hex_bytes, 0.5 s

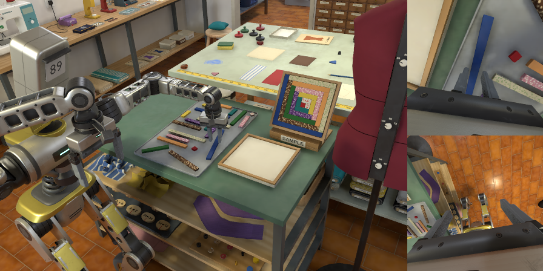R -299 558 710, 0 100 0, -57 0 -82, 110. L -21 891 1283, 0 100 0, -95 0 31, 29. Base. Camera 927, -4 56 83, 100 8 0

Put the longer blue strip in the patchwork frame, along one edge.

8008008008008008000008058038CB800800800BC0800800800
